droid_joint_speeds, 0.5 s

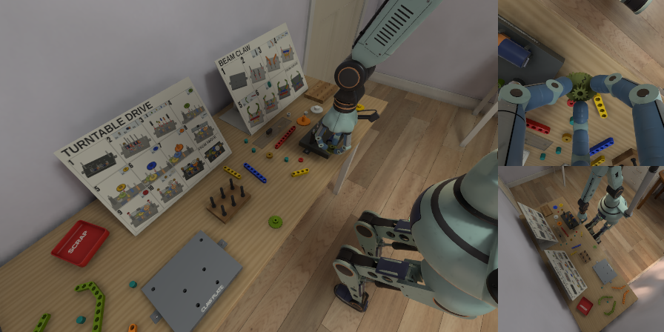R joints -1 13 133 -1 24 -93, 322 7 815, 1 0 -100, -10 99 0, 25, tips 0 -19 146, 18 10 146, -18 10 146. Torso joints 193. Base. Camera 160 561 1355, 45 -47 -76, -77 -64 -6

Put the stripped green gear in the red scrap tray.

[-0.33, -0.03, -0.27, -0.10, 0.30, 0.89, 0.93, 0.000, 0.000, 0.000, 0.000, 0.000, 0.000, 0.000, 0.000, 0.000, 0.000, 0.000, 0.000, 0.000]
